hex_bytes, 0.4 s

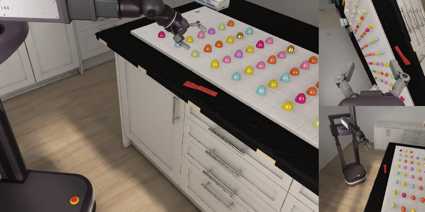R 131 519 1010, 77 63 11, -63 77 -4, 70. Camera 1785, 0 62 78, 100 0 0

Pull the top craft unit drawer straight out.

BCD6A590189B814492009
